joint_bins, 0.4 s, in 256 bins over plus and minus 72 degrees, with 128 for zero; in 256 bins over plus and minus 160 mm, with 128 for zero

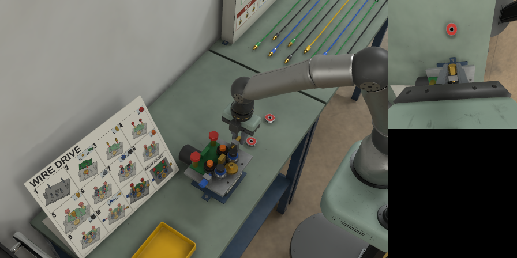R joints -64 25 -45 115 23 50 95, 441 196 115, 0 0 -100, -100 0 0, 20. Torso joints 483. Base. Camera 43 991 1249, 37 -51 -78, -82 -58 -1

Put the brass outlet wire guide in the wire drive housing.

128 128 128 128 128 128 128 81 128 128 128 128
